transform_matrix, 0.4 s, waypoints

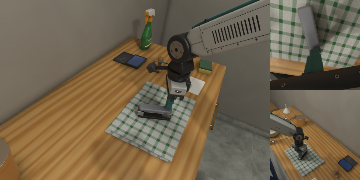R 707 146 67, 0 0 -100, 94 -35 0, 0. Camera 286 452 516, 72 -29 -62, -30 -95 10
matrix: 0.347 0.938 0.002 0.707 0.938 -0.347 -0.003 0.146 -0.002 0.002 -1.000 0.067; gripper: 0.000

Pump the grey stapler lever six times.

matrix: 0.347 0.938 0.002 0.706 0.938 -0.347 -0.003 0.144 -0.002 0.003 -1.000 0.045
